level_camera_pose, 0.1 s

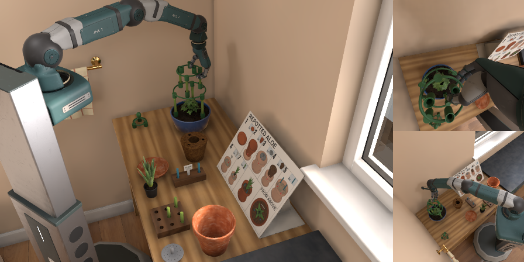R -32 841 1600, -48 80 37, 63 60 -49, 40, tips 16 17 124, 22 73 125, 4 73 125. Base. Camera 1164, -2 60 80, 100 3 0
R492710650452580537563560451040t500500500i500500500m500500500 B500500500

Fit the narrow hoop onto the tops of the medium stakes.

R492710650452580537563560451054t500492500i500510500m500511500
